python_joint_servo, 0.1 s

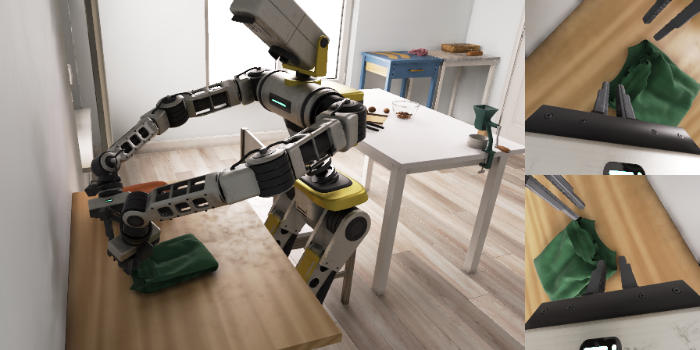R joints 76 14 -98 48 -60 54 -45, 577 -12 63, 3 57 -82, 91 -35 -21, 24. L joints 83 26 -106 59 -65 56 -40, 572 121 67, 6 -39 -92, -91 -41 11, 14. Torso joints 371. Base. Camera 728 1042 710, -44 -80 -41, -88 47 3
right.servo_j([1.325, 0.239, -1.702, 0.836, -1.049, 0.947, -0.787])
right.gripper.move(0.024)
left.servo_j([1.446, 0.452, -1.852, 1.035, -1.138, 0.980, -0.707])
left.gripper.move(0.014)
torso.move(0.371)
base.move(0.000, 0.000, 0.000)

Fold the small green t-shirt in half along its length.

right.servo_j([1.323, 0.272, -1.704, 0.867, -1.026, 0.932, -0.657])
right.gripper.move(0.027)
left.servo_j([1.475, 0.439, -1.888, 1.043, -1.146, 1.002, -0.538])
